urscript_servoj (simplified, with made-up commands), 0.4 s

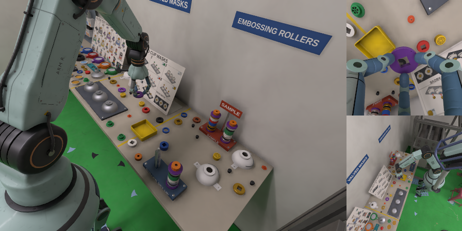R joints -27 23 102 -4 48 6, 432 227 190, 1 2 -100, 91 41 2, 38, tips 0 -26 147, 24 14 147, -23 13 147. Torso joints 288. Base. Camera 24 -400 678, 57 51 -65, 73 -67 11
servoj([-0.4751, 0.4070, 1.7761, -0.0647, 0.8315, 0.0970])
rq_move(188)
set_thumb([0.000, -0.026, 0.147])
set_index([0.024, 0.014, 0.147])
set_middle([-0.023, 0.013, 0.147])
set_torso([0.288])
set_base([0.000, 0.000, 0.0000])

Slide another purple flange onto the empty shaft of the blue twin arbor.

servoj([-0.3227, 0.2600, 2.0179, -0.0573, 0.7341, -0.1288])
rq_move(214)
set_thumb([0.000, -0.011, 0.141])
set_index([0.004, 0.003, 0.138])
set_middle([-0.005, 0.003, 0.138])
